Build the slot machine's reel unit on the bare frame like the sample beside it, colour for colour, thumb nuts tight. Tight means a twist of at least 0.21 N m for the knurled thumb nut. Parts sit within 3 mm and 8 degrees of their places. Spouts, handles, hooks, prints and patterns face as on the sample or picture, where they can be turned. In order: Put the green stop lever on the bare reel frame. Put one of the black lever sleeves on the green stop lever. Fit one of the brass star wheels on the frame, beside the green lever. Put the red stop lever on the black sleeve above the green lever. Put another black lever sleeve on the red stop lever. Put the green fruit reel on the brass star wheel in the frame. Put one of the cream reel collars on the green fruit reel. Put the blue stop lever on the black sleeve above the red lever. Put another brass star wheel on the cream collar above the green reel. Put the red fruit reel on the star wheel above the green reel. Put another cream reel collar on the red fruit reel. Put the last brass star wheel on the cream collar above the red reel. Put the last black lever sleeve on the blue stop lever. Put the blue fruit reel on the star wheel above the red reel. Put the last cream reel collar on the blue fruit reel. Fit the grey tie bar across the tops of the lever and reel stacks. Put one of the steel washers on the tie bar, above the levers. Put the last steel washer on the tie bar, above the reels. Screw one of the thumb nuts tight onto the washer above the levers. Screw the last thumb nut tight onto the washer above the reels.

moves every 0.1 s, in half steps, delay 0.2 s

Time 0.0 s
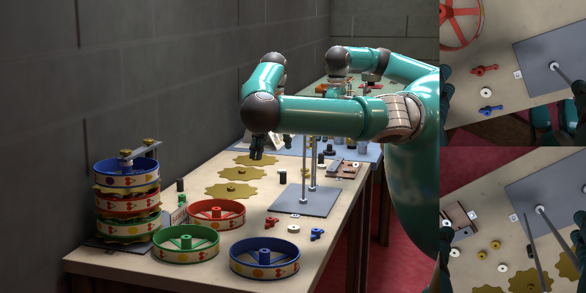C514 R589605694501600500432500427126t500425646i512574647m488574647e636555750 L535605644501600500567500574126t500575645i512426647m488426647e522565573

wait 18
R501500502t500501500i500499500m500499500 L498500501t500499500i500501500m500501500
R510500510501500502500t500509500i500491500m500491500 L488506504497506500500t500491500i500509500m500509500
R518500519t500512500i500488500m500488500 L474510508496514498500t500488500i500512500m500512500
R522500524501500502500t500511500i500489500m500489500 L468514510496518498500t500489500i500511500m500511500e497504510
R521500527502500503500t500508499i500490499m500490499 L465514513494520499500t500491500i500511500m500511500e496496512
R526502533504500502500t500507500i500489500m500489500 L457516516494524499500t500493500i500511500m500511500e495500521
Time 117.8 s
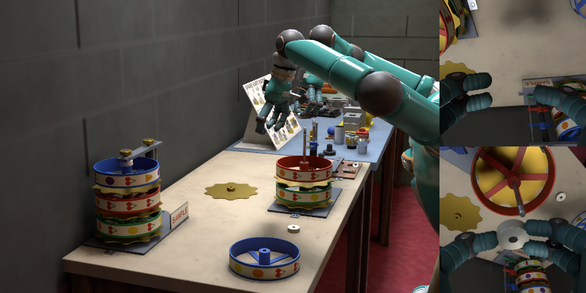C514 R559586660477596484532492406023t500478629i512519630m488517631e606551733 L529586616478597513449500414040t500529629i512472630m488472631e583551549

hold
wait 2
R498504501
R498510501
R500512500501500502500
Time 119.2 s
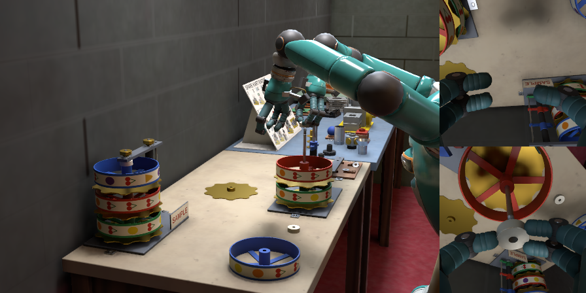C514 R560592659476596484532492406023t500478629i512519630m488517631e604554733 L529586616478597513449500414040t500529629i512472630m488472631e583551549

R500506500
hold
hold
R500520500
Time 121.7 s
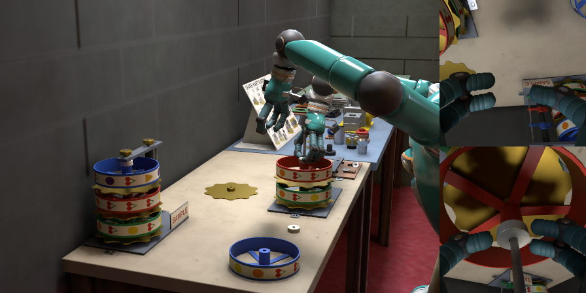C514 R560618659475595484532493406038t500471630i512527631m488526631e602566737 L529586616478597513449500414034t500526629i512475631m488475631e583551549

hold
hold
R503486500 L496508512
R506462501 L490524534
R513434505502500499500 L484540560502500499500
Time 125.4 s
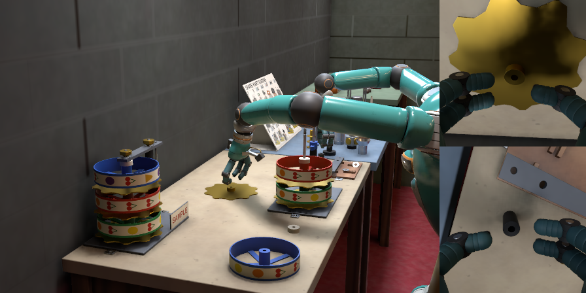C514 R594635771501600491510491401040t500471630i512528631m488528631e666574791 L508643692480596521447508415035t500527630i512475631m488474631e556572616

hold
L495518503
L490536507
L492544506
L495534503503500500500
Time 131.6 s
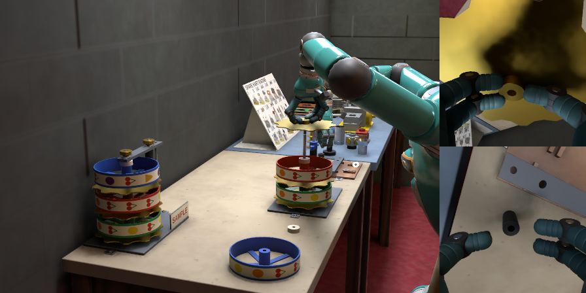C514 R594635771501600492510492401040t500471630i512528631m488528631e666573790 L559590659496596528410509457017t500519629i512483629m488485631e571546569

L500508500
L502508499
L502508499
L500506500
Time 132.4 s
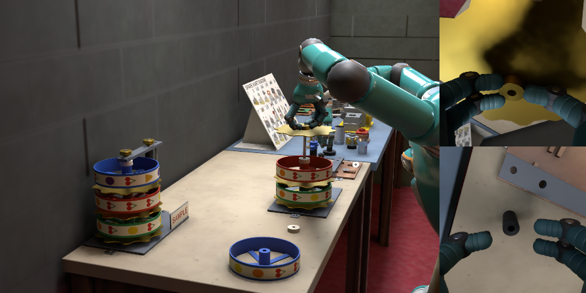C514 R594635771501600492510492401040t500471630i512528631m488528631e666573790 L559593659497596528410509458017t500519629i512483629m488485631e570547569

R489538498t500507498i500495499m500495498 L499574498
R494536499t500501499i500499499m500498499 L499578498503500500500e494522492
R498534501t500505498i500495498m500495498 L500568500501500502500e495516496
R500526500t500499500i500499500m500499500 L500546500
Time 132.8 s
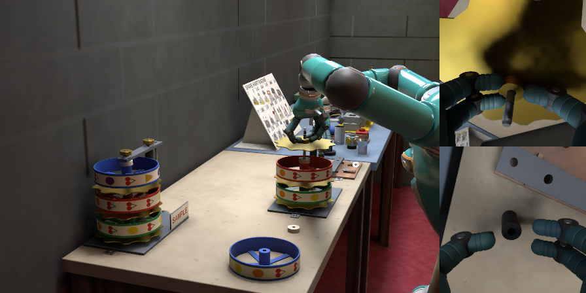C514 R592642771501600492509491401032t500476628i512525630m488525630e664576790 L559608659496595530410510458017t500518629i512483629m488485631e569552567

R500514500t500503499i500496499m500496499 L502522499
Rt500497502i500501502m500502502
Ri500501501m500502501
L500500500
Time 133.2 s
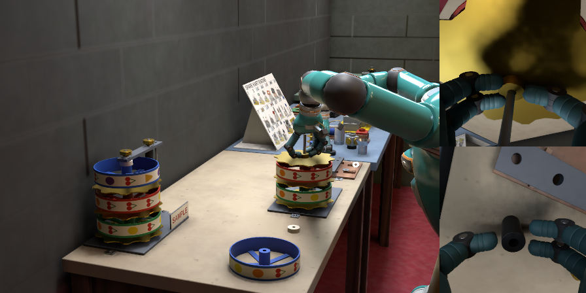C514 R592646771501600492509491401028t500477628i512523629m488522629e663577791 L559614659495595530410509458017t500518629i512483629m488486632e568553567

Rt500504500i500496500m500496500 L500502500t500487493i500510495m500512493
Rt500506500 Lt500496498i500504499m500505498
Ri500495500 Lt500501500i500499500m500499500
R500500500i500495500m500495500 Lt500502500i500498500m500498500
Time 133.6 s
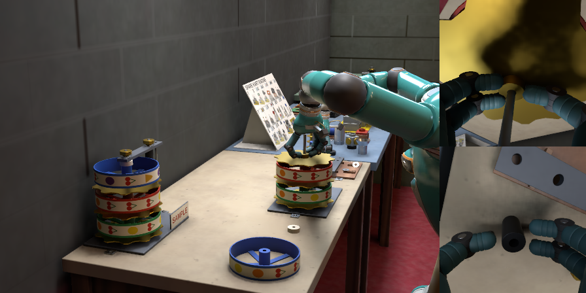C514 R592646771501600492509492401027t500478629i512522630m488522630e664577791 L559614659495595530410509458017t500519629i512483629m488485632e568553567

Rt500502500i500495500m500495500 Lt500504500i500496500m500496500
Rt500502500i500495500 Lt500504500i500495500m500496500
Rt500503500i500495500m500495500 Lt500509500i500491501m500487499
Rt500503500i500495500m500495500 Lt500509500i500494501m500490499
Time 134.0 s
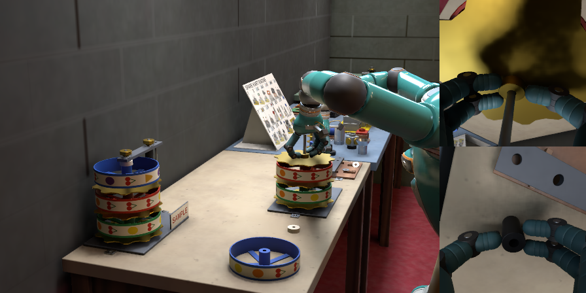C514 R592646771501600492509492401018t500481630i512516630m488516630e664577791 L559615659495595530410509458024t500522629i512480629m488482632e568554567

Rt500499500i500501500 Lt500508501m500493499
Rt500500499i500499500m500500501 Lt500506501
Rt500502498i500498499m500499499
Rt500506497i500496498m500498498 Li500499500
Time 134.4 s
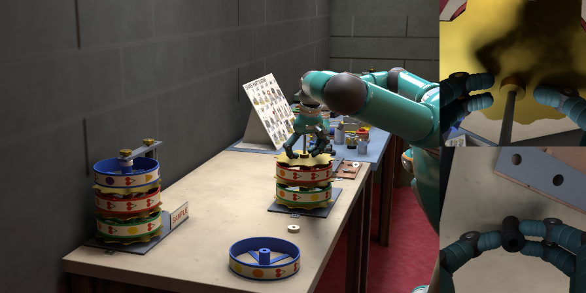C514 R592646771501600492509492401015t500481630i512515631m488513631e664577791 L559615659495595530410509458039t500530629i512475630m488473631e568554567

Rt500504498 Lt500501501
Lt500500501
Rt500503499m500497499 Lt500499501
Rt500504499i500496499 Lt500498501
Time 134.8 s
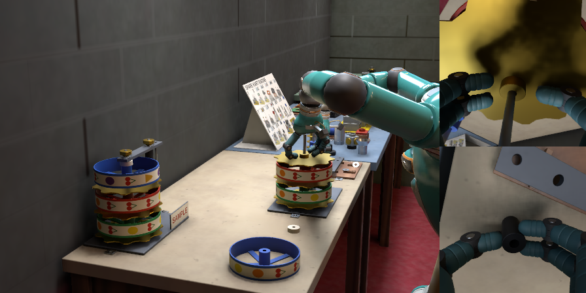C514 R592646771501600492509492401013t500483629i512514630m488513630e664577791 L559615659495595530410509458041t500531629i512474630m488473631e568554567

Rm500496499
Rt500505498 Lt500498501
Ri500495498m500496498 Lt500498501
hold
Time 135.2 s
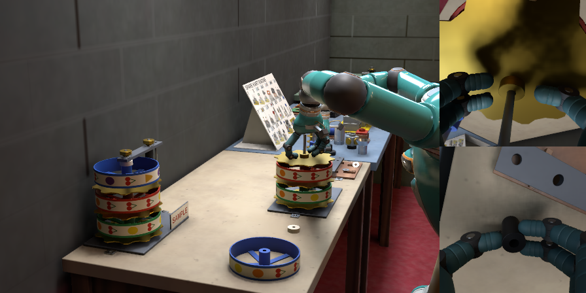C514 R592646771501600492509492401013t500483629i512513631m488513630e664577791 L559614659495595530410509458039t500530630i512474630m488473631e568553567

hold
R500476490m500495498 L504476492502504499500
R502450479500498500500 L508450480502510499500
R504428461500496500500t500506497 L516444450502532499500
R505420445502496499500m500495497 L517458420502556499500t500500499m500501500
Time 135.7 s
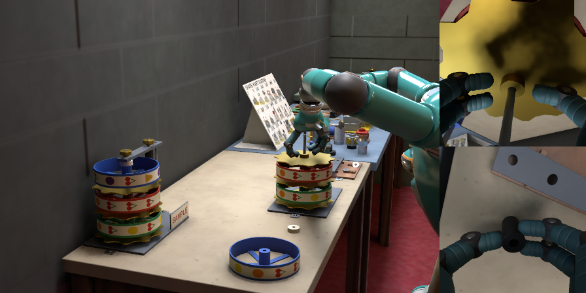C514 R592642770501600492509492401013t500483629i512513631m488513630e664577790 L560611658496595531409509460038t500528630i512474630m488473631e569553566

R501416436502494499500i500495497 L497486402503570500500
R496418432500494500500e470472489 L473512399502572499500
R490424426499494498500i500494497 L458530402502570499500
R485430423499494498500 L452538407503568498500
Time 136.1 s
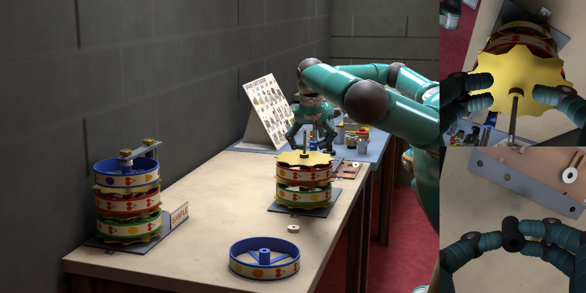C514 R593623756501600492514492401013t500483629i512513631m488513630e660571789 L560605638511595531401510506037t500528630i512474630m488473631e579557550

R480436419500494500500 L448540409502566499500
R476438417498496501500 L447540410502566499500
R473442416497496500500 L448540409502566499500
R470444416499494498500 L449542411499566498500e489508508
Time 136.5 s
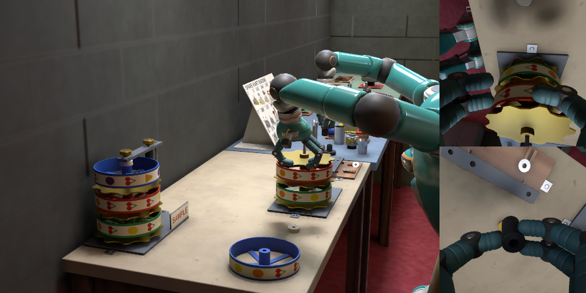C514 R589609739501600492518492402013t500483629i512513631m488513630e647567784 L549614617527594523415511552037t500528630i512474630m488474631e581562545

R471444413500494500500 L449540411499566498500e483506514
R472444415500494500500 L448540412502566499500e482510515
R472446415500494500500e438464443 L449542411502566499500
R471446413500494500500e443458437 L451540410500566500500
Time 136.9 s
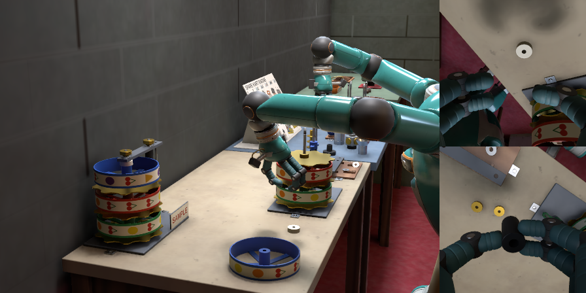C514 R582597721502600492522492403013t500483629i512513631m488513630e632561774 L539622597536593509449512585037t500528629i512474630m488474631e578564547

R471444413500496500500e450448430 L454538407497566500500
R472446415498494501500e457450428 L456536406499566498500
R469450414498494501500e459458424 L460534406499566498500
R470460416500494500500e464460420 L464532408497564500500
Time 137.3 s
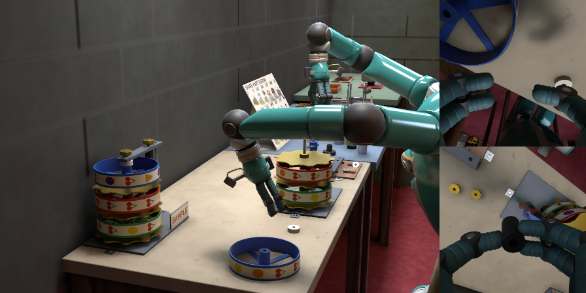C514 R576585702503600492526492404013t500483629i512513631m488513630e620551759 L529630577538592490495513599037t500528629i512474630m488474631e574568550

R478484435500494500500e479470442 L470526423498554501500
R486506459e488488469 L479518442500540500500
R493512483e495498489 L491508470500522500500
Re499500498 L497502492
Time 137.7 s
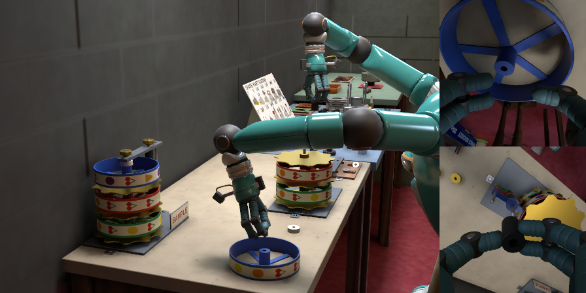C514 R571581688503600493529492405013t500483629i512513631m488513630e615545746 L523636559532591476533513593037t500528629i512474630m488474631e574570550

hold
hold
R501504502
R501508502498498501500
R500510500
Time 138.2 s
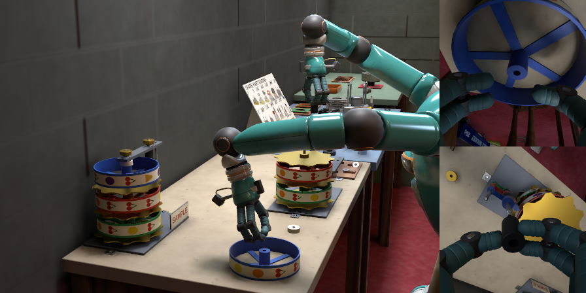C514 R571581687503600492529492405013t500483629i512513631m488513630e615545746 L522636558531591475536513592037t500528629i512474630m488474631e574570550

R500510500498500501500
R500512500
R500512500
R500512500
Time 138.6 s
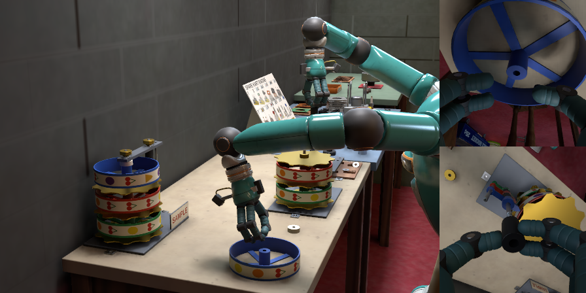C514 R571583687502600491530491405013t500483629i512513631m488513630e615547748 L522636558531592475536513592037t500528629i512474630m488474631e574570550

R500512500498500501500
R500512500
R500510500
R500510500
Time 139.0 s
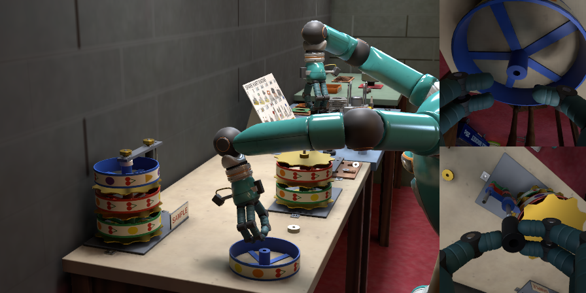C514 R571586687502600491530490405013t500483629i512513631m488513630e614548749 L522636558531592475536513592037t500528629i512474630m488474631e574570550

R500510500
hold
hold
hold
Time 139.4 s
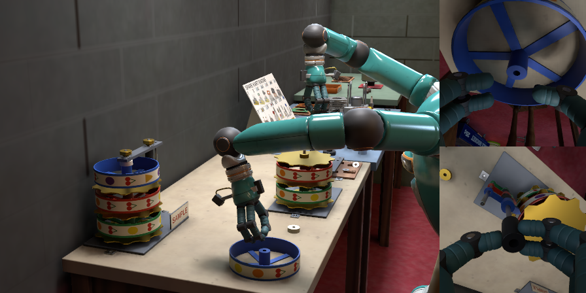C514 R571588687502600490530490405013t500483629i512513631m488513630e614549749 L522636558531592475536513592037t500528629i512474630m488474631e574570550

R500520500 L506520498
R500542500 L511540495
R498558501 L511546495
R500560500e496524512 L506538498
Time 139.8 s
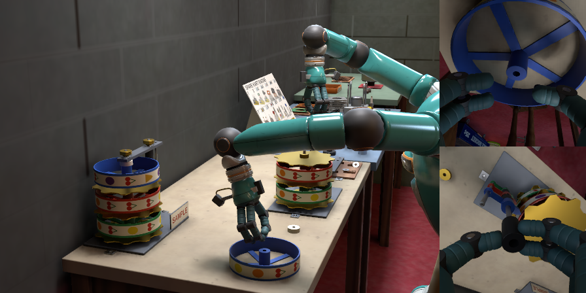C514 R571590687501600490530490405013t500483629i512513631m488513630e614550750 L523638558531592475536513592037t500528629i512474630m488474631e574570549

R500550500500502500500e497514507 L502522499
R500536500
R500518500
hold
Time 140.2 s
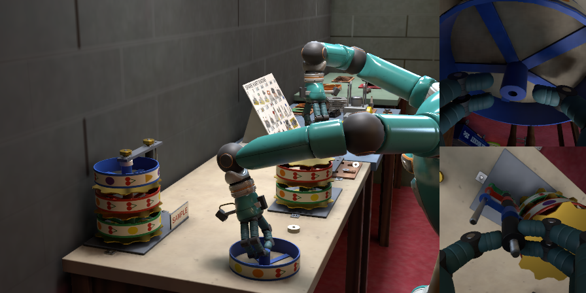C514 R571602687502600491529491405013t500483629i512513631m488513630e613555752 L524646557531591475536513592037t500528629i512474630m488474631e574572549

hold
Rt500503499i500497498m500497498 Lt500495500i500505500m500505500
Rt500500501i500499500m500499500
Rt500498500i500502500m500502500 Lm500505500
Rt500497500i500503500m500503500 Lt500497500i500505500m500505500
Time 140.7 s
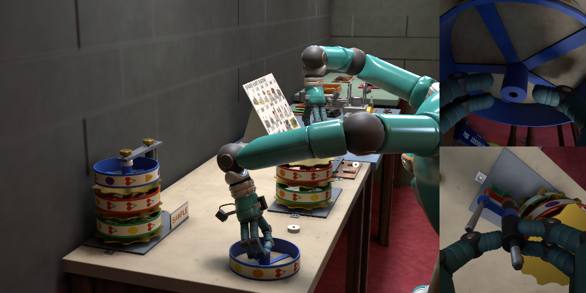C514 R571604687502600491529491405013t500483629i512513631m488513630e613555752 L524646557531591475536513592036t500527630i512474630m488474631e574572549

Rt500496500i500504500m500505500 Lt500498500i500505500m500505500
Rt500492500i500509500m500510500 Lt500498500m500505500
Rt500492500i500511500m500511500 Lt500497500i500505500m500505500
Lt500496500i500505500m500505500
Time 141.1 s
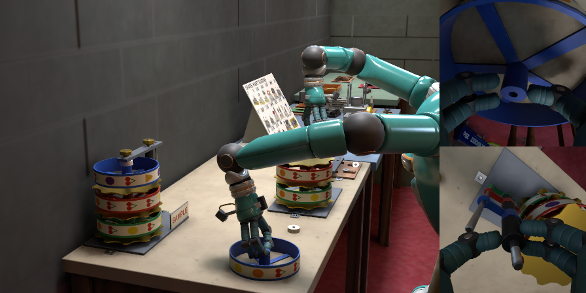C514 R571604687502600491529491405020t500479630i512516631m488516630e613555752 L524646557531592475536513592024t500522630i512481630m488481631e574572549

Rm500505500 Lt500499500m500505500
Li500500501m500501499
Lt500493496i500505497m500505497
Lt500487493i500509495m500509495
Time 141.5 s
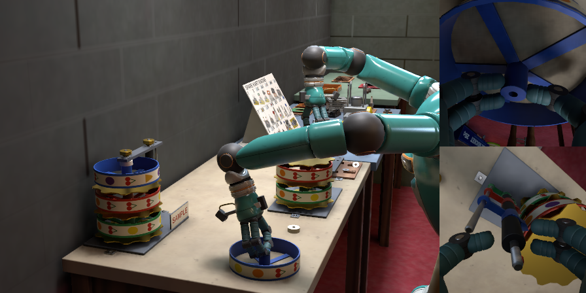C514 R571604687502600491529491405036t500472630i512526631m488526631e613555752 L524646557531592475536513592019t500521630i512485631m488485631e574572549

Lt500491495i500507496m500506497
Lt500490494i500508495m500506497
Lt500489493i500510494m500508496
Lt500488493i500511494
Lt500486493i500513494m500510496
R500486500 L503488508
R500460500 L508466521
R501432502500492500500 L513446542t500486491i500514492m500511494
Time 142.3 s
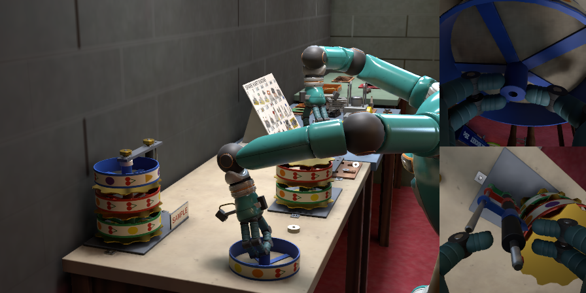C514 R571604687502600491529491405037t500472630i512526631m488526631e613555752 L524646557531591474536513592017t500519630i512484631m488486630e574572549

R503410505503482500500 L521432561498502501500t500487492i500513492m500510495
R514430524503472500500 L524428576498512501500t500485491i500514491m500512494
R532486556503464500500e532496541 L524428583500526500500t500483489i500516490m500513493
R543538582504462502500 L524430586502540499500t500482488i500517489m500514492
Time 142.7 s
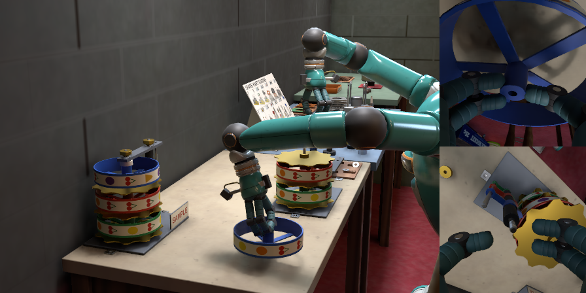C514 R572587689502600492540492409037t500472630i512527631m488526631e615549750 L528632570529592473539514591017t500519630i512484632m488486631e576568549

R543560585504466502500 L523430589500552500500
R542568580503470500500 L522432587500562500500e486472529
R541570576503472500500 L521434585502568499500
R541572576503472500500 L522434587502572499500e485468538
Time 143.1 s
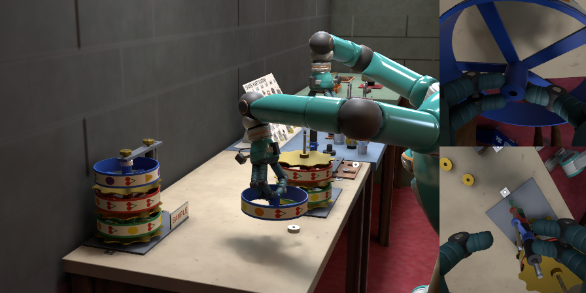C514 R580596704503600494560494420037t500472630i512527631m488526631e622554762 L532619586520592465565514574017t500519630i512484632m488486631e574565552

R541572576503472500500 L522434587500572500500e490454541
R540572577503472500500 L522434587500572500500e496440547
R541570579503472500500 L522434587502570499500e499442547
R538570578501474502500 L523434584502570499500e498454546
